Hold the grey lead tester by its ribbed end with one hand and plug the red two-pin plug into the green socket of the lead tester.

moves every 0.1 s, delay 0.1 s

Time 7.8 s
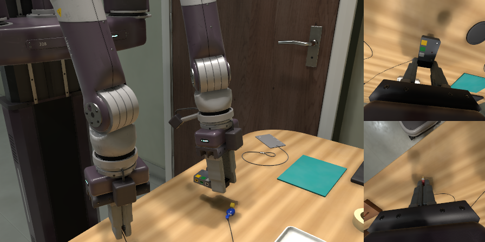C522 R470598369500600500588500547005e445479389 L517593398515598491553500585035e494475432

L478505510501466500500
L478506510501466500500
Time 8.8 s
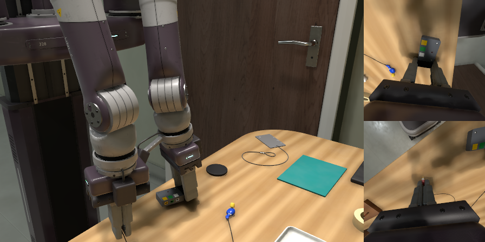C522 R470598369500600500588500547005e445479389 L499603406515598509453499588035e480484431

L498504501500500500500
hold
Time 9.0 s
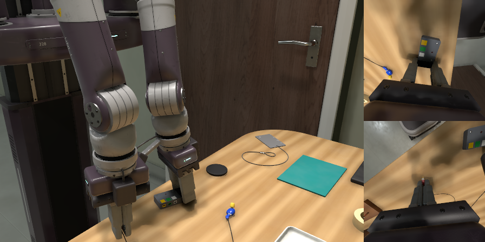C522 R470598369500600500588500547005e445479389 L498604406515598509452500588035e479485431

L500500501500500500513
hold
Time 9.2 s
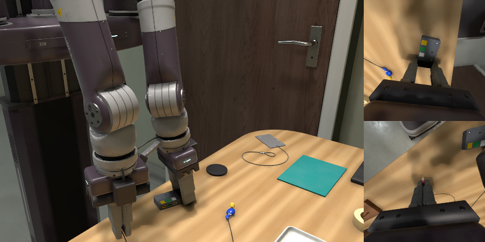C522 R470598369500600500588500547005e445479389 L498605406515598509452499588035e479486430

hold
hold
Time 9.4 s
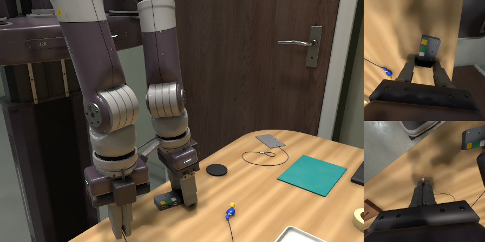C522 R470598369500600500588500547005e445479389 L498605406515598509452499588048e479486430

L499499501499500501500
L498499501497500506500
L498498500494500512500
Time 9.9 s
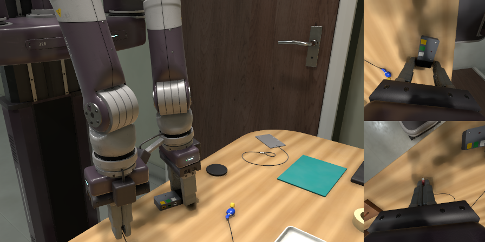C522 R469598369500600500588500547005e445479389 L497604406509599506452499588048e483484431

L499497500487500523500
L497497499485500527500
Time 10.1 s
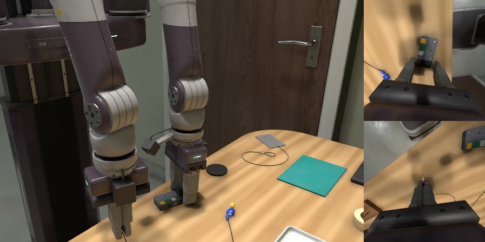C522 R470598369500600500588500547005e445479389 L497604406491600497452498588048e489483433

L497497498484500528500
L497497498485500525500
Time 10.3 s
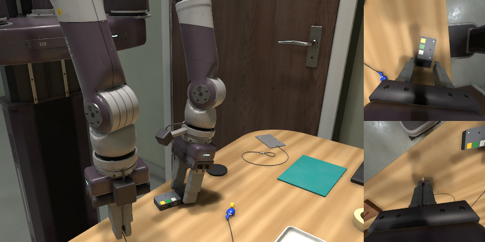C522 R470598369500600500588500547005e445479389 L496604406473595487452498588048e495487439

L497498499488500521500
L498499499491500515500
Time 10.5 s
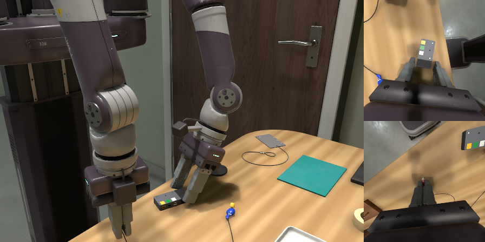C522 R470598369500600500588500547005e445479389 L496603405460589479453499588048e501492444

R502499502 L498499500495500510500
R510499507 L499499500
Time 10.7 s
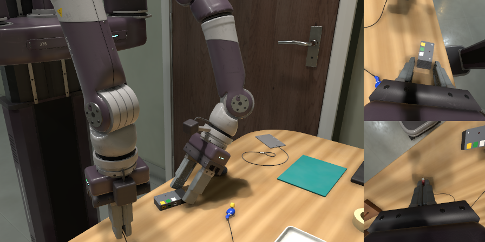C522 R470598369500600500588500547005e445479389 L495603405447580472453500588048e504497446

R520499512 L499499501499500501460
R532498516 L500499501499500500460
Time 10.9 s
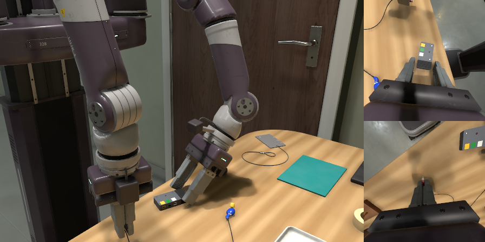C522 R471598370500600500588500547005e446480390 L495603405444577471453499588048e505499447

R539498518 L500497501500500500461
R541498520 L499493501500500500500
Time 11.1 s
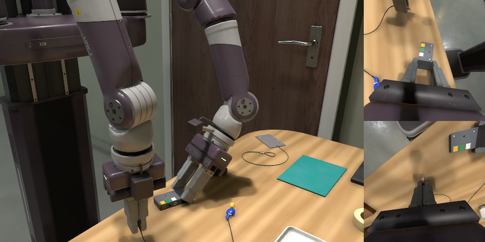C522 R478598373499600500589500547005e449481393 L495603405443577470453500588035e505499447

R537498522 L499489500
R528498523 L499485500
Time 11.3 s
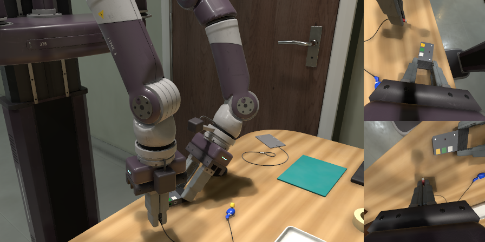C522 R487598378499600500588501547005e453483397 L495602405443577470453500588035e505497447

R518499522 L499484500
R507499518 L499487500
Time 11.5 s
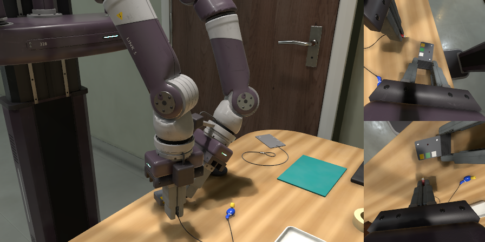C522 R494598383499600500588501547005e456485401 L495599405444577470453500588035e505495447

R500499512 L498492501
R498499506
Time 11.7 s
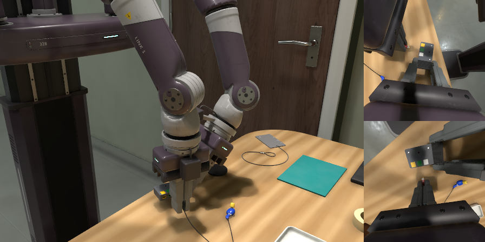C522 R496598387500600500588500547005e457485403 L495596405444577470453500588035e505492447

hold
hold
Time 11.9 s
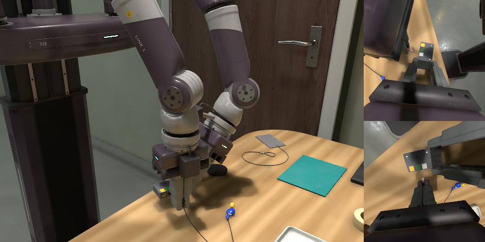C522 R495598388500600500588500547005e457485404 L495596405443577470453500588035e505491447

R496500504502499497500
R493500507503499494500
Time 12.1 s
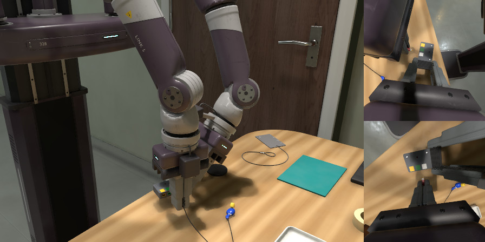C522 R495598388500600500588500547005e457485404 L495596405443577470453500588035e505491447

R493500506502499495500
R495499505
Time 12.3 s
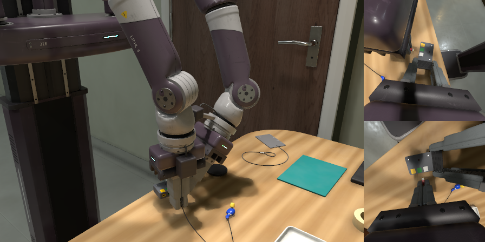C522 R494598389504600502588495547005e456483403 L495596405443577470453500588035e505491447

R497499504
R498499504 L500499500
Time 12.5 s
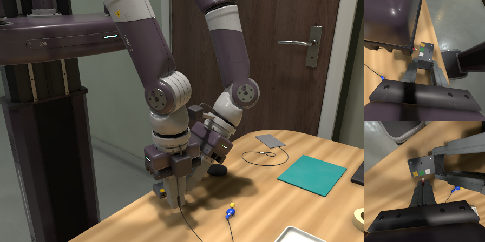C522 R493598390506600503588494548005e456482403 L495596405443577470453500588035e505491447

R498499504
R497499504
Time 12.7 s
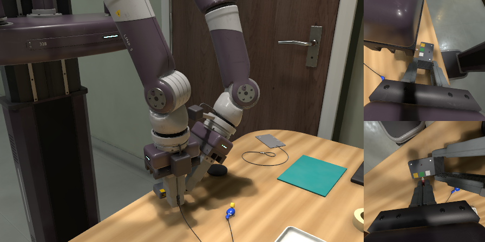C522 R493598391505600503588494548005e456482404 L495596405443577470453500588035e505491447

R497499504500500499500
R497499504499500499500
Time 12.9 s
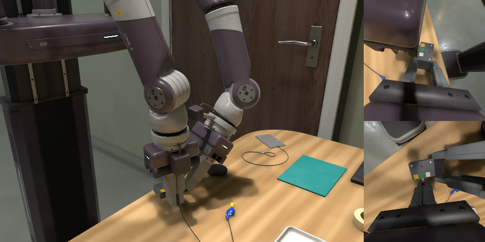C522 R493598392506600503588494548005e456482404 L495596405443577470453500588035e505491447

R497500504500499499500
R497500504502499499500
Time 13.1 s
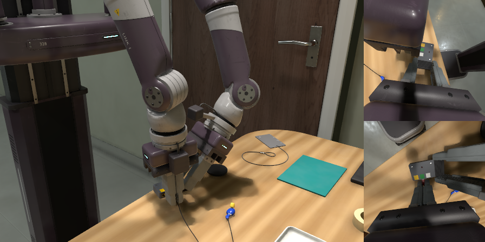C522 R492598392507600503588493548005e455481405 L495596405443577471453499588035e505491447

R497500504503500501500
R496499504503501503500
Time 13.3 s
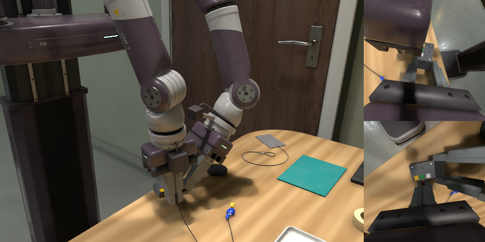C522 R492598393508600503587492549005e455481405 L495596405443577471454499589035e505491447

R496499505501503503500
R497499505499503502500
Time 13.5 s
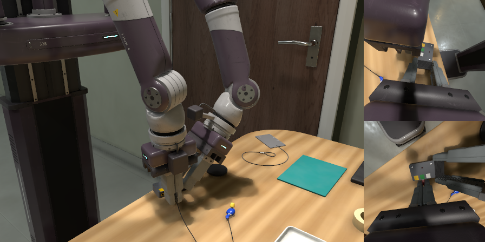C522 R492598393506600504587492548005e455481404 L495596406443577471454499589035e505491447

R497499505500501500500
R497499505501499499500
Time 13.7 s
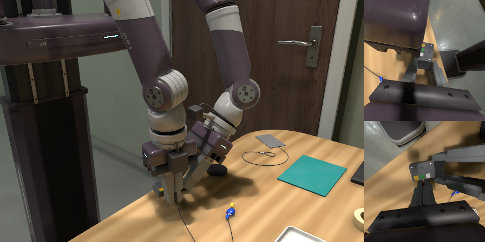C522 R492598393505600503589494546005e456481405 L495596406442577472455498589035e505491447

hold
hold
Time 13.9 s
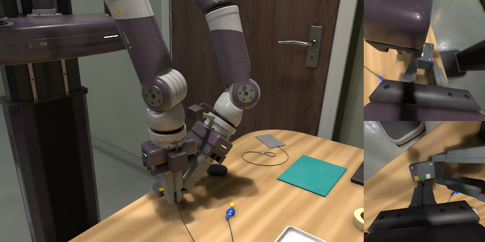C522 R491598394506600502588493547005e456481405 L495596406442577472455499589035e505491447

hold
R497500505504499500500
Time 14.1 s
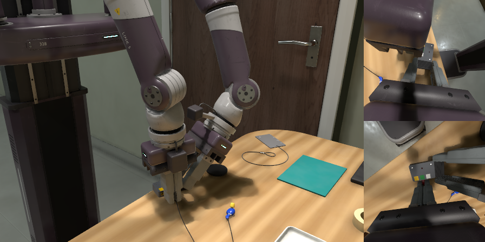C522 R491598394506600502588493547005e456481405 L495596406442577472455499589035e505491447

R497500506506499498500
R497499504504498497500
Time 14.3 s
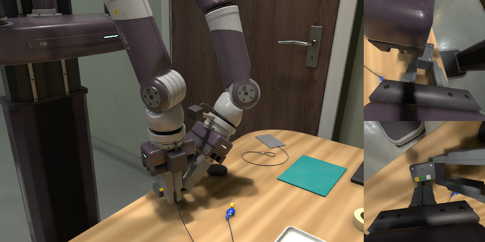C522 R491598394507600505588492547005e455481405 L495596406442577472454499589035e505491447

R497499503500497497500
R497499503497499499500
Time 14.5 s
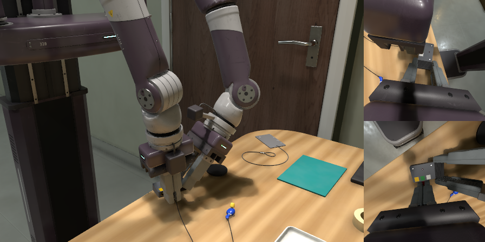C522 R491598394510599506587489548005e454481404 L495596406442577472455499589035e505491447

R497499504495502501500
R497499504496503503500
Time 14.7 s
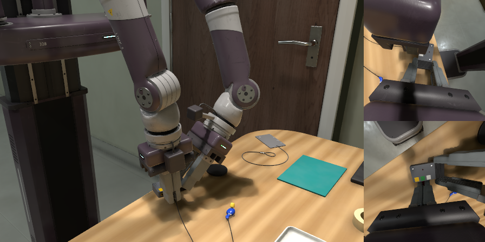C522 R491598394510599502587490549005e454480405 L495596406442577472455499589035e505492447

R497500503497503505500
R497500502500501506500
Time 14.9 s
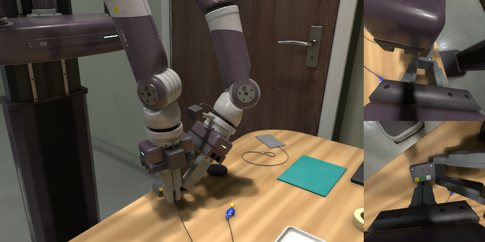C522 R491598394508600499588493547005e455480406 L495596406442577472455498589035e505491447

R497500503503499506500
R497500503506498504500
